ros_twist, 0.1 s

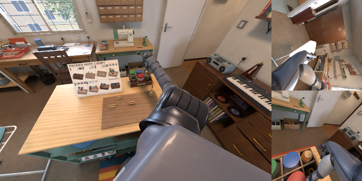R 419 -771 153, 19 0 -98, -5 -100 -1, 71, tips 15 -12 123, 15 105 124, 6 44 74, -10 40 66, -22 40 59. L 555 336 573, 96 -23 17, -28 -86 42, 96, tips 15 12 123, 21 -106 124, 4 -106 125, -13 -107 122, -28 -104 102. Base. Head -57 47. Camera 94 -66 674, 37 -56 -74, -83 -55 0

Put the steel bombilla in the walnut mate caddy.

right_twist: {linear: {x: -0.010, y: 0.015, z: 0.062}, angular: {x: 0.00, y: 0.00, z: 0.00}}
right_gripper: {position: 0.062}
right_thumb: {thumb_x: -0.001, thumb_y: 0.123, thumb_z: 0.013}
right_index: {index_x: 0.001, index_y: -0.081, index_z: 0.029}
right_middle: {middle_x: 0.000, middle_y: 0.000, middle_z: 0.000}
right_ring: {ring_x: 0.000, ring_y: 0.000, ring_z: 0.000}
right_little: {little_x: 0.000, little_y: 0.000, little_z: 0.000}
left_twist: {linear: {x: 0.000, y: 0.000, z: 0.000}, angular: {x: 0.00, y: 0.00, z: 0.00}}
left_gripper: {position: 0.096}
left_thumb: {thumb_x: 0.000, thumb_y: 0.000, thumb_z: 0.000}
left_index: {index_x: 0.000, index_y: 0.000, index_z: 0.000}
left_middle: {middle_x: 0.000, middle_y: 0.000, middle_z: 0.000}
left_ring: {ring_x: 0.000, ring_y: 0.000, ring_z: 0.000}
left_little: {little_x: 0.000, little_y: 0.000, little_z: 0.000}
cmd_vel: {linear: {x: 0.000, y: 0.000}, angular: {z: 0.00}}
head: {pan: 0.00, tilt: 0.00}
